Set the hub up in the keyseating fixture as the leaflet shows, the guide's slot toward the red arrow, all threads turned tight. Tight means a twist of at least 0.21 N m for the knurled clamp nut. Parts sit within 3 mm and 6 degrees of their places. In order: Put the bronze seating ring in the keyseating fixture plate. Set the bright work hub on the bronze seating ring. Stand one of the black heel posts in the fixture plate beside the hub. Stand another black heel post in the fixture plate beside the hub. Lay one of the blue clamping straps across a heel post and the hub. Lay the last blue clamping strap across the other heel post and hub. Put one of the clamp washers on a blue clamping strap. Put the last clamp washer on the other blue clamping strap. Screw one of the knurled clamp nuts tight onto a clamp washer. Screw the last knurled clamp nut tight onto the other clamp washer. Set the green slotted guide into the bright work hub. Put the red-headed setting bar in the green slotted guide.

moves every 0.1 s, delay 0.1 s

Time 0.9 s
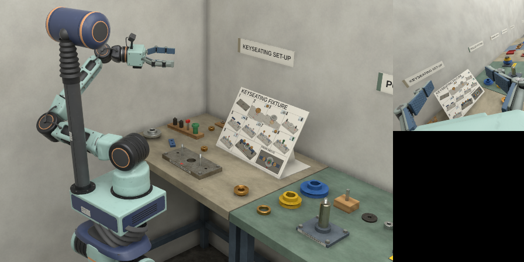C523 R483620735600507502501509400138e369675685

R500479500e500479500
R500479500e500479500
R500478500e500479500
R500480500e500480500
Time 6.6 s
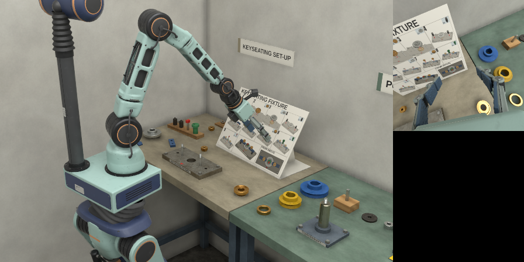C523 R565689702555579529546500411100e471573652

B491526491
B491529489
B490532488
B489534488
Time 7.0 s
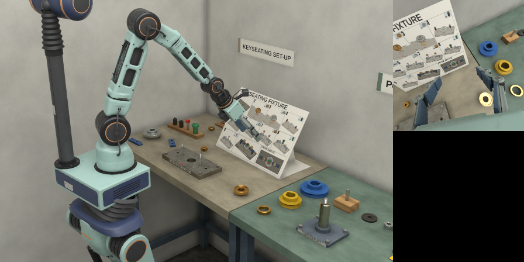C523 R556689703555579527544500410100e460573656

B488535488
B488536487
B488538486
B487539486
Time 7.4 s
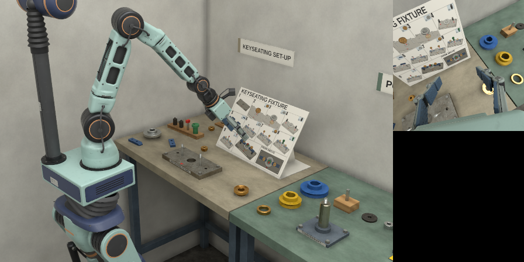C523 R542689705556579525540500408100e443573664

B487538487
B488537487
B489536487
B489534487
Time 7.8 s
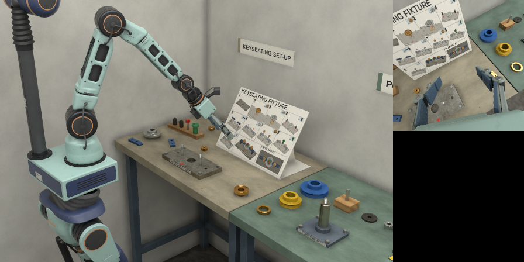C523 R529689708557579522536500407100e428573671

B489532488
B490530489
B491528490
B492525491
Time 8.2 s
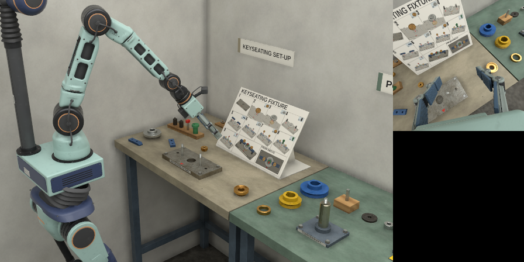C523 R519689710558579520533500406100e419573675

B492522492
B494518494
B495514495
B497509497
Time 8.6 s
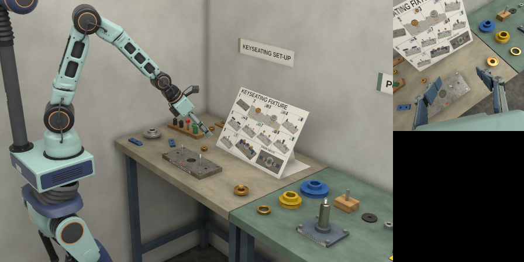C523 R512689713559579519531500405100e410573680

B498505498
hold
hold
R503495497500502500500
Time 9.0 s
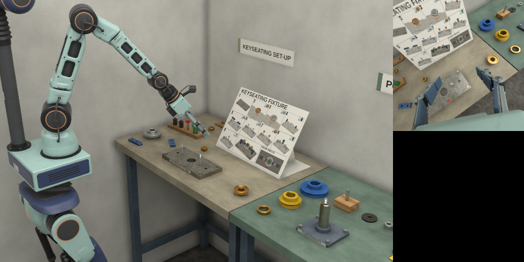C523 R509689713559579518530500405100e408573681

R507492492500504499497
R515500484500507499500
R523513474500510498495
R529524467501515498500
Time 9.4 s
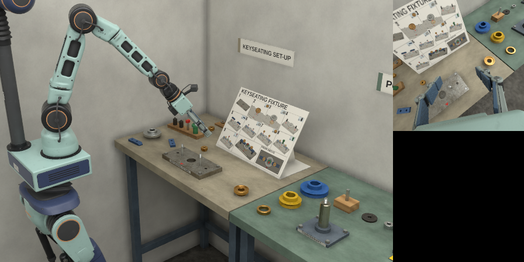C523 R513688709561578515524500403097e408573683

R531528464501518497500e529520537
R532528463500520496500e529526546
R533529463499521495495e530533550
R532530464498520495500e530538547
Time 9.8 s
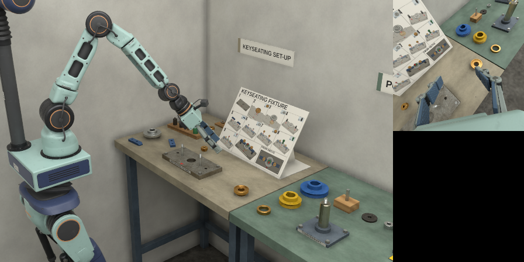C523 R528701692566576498496500400093e424585700

R528531468499519496500e530542543
R520533476499516497500e526542538
R513534484499513497500
R507532492499509498500
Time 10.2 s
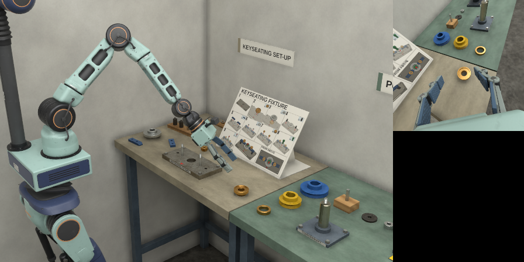C523 R537713681566573481473500404089e433598712

R504528497499506498500
R503522498499504499500
R503515498
R502508499
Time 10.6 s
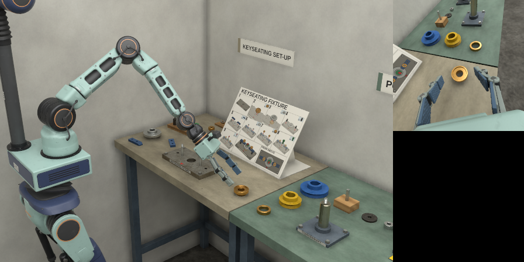C523 R540726678565571473463499407089e440613722

hold
hold
hold
R504506498500500500490
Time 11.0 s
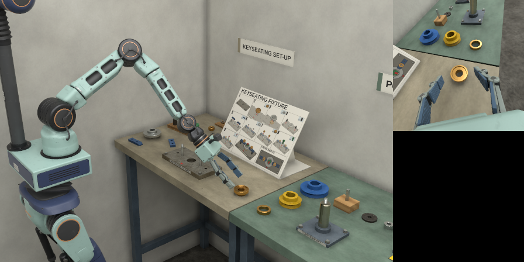C523 R541727678565571473463499407089e440613722

R508511496500500500481
R510513496
R509511497500500500490
R506509497
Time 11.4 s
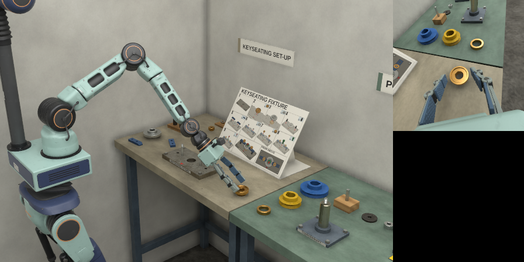C523 R544731677565571473463499407069e443617721

R505507497
hold
R501501500
hold
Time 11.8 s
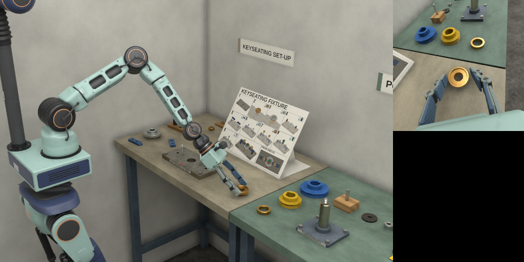C523 R546734676565571473462499407068e445620720

R500500501500500500480
hold
hold
hold
hold
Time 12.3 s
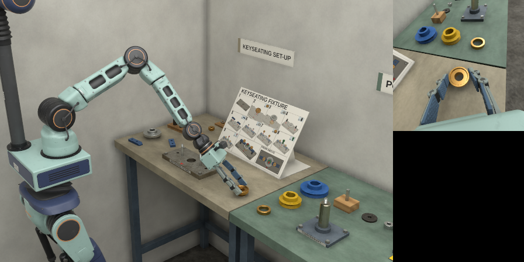C523 R546734676565571473462499407058e445620720

hold
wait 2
R500489500500499500500
R499478502500497500500
R492470511500494500500
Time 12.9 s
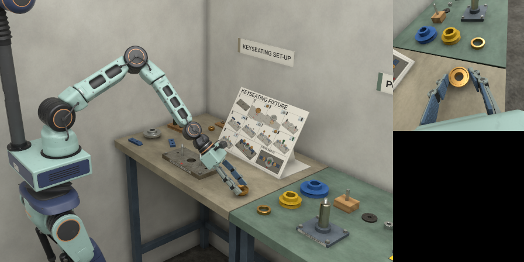C523 R546731676566571474464499407058e444616719

R482470522500491500500
R473475535500486499500e474465496
R466481543500483500500
R463486547500480500500
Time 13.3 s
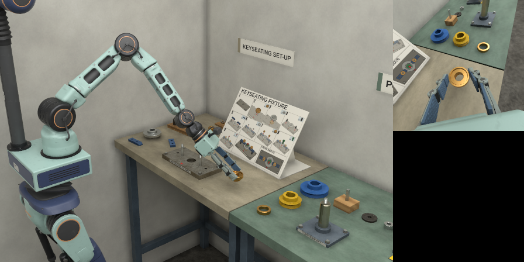C523 R539721685569571483477499403058e436605717

R463488549500478500500
R463489547500478500500
R463488548501477501500
R463488549501476501500e482477481
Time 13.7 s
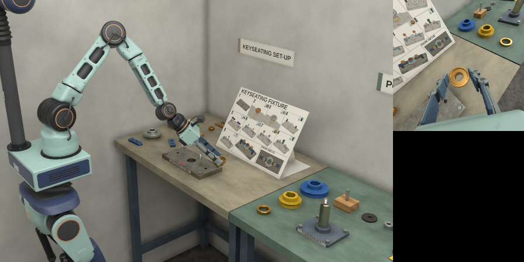C523 R520714708570571508512499401058e423590713

R463488548500477500500e483480483
R463491547500479500500
R464497545500480500500
R471510537501483500500
